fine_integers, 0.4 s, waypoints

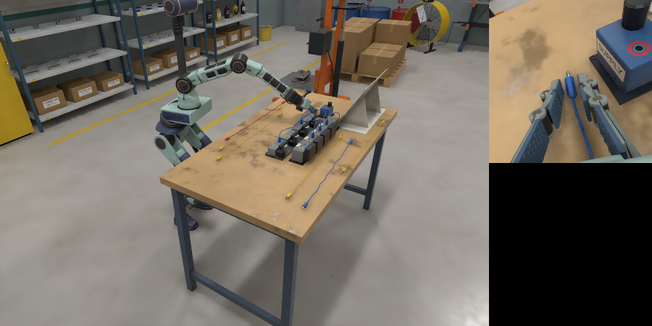R 731 358 22, 32 75 -58, 92 -39 0, 24. Base. Camera 1185 -1739 944, -35 77 -53, 92 40 -2
73114,35825,2210,-20171,-13341,-10415,2400,0,0,0

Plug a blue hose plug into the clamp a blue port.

73097,35942,1903,-20189,-13349,-10401,0,1,2,1
